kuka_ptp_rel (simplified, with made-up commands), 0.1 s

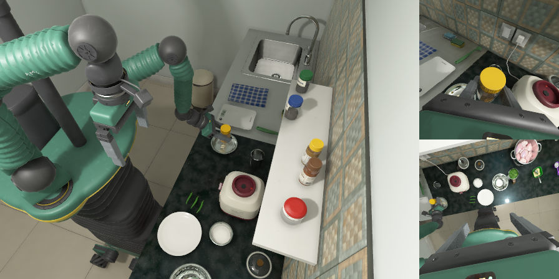R joints 26 2 43 71 -1 107 16, 379 -110 729, 0 0 -100, 0 -100 0, 110. L joints 17 53 -4 132 0 -55 3, 507 371 233, 71 28 -64, 36 -93 -1, 51. Torso joints 915. Camera 671 -418 1221, -19 59 -79, 95 30 0

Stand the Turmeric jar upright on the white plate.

L: PTP_REL {A1 -2.49, A2 -0.35, A3 1.22, A4 1.44, A5 0.73, A6 -1.05, A7 -1.16}
L: GRIP(41.5)
